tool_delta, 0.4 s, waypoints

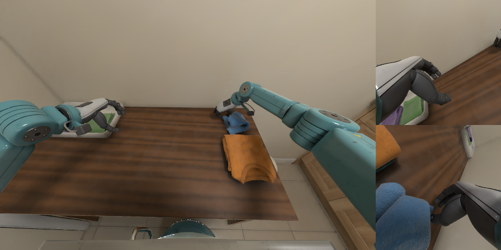R 206 506 525, 22 91 34, -97 20 11, 31, tips 15 24 125, 21 70 125, 4 70 125. L -252 331 313, 26 93 25, -1 26 -97, 57, tips 15 -11 125, 21 -83 125, 4 -83 125. Base. Head 0 49. Camera 1353, 0 75 66, 100 0 0

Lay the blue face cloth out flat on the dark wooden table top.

R504501518500500500500t500500500i500500500m500500500 L500500500500500500499t500500500i500501499m500501499 B500500500 E501500
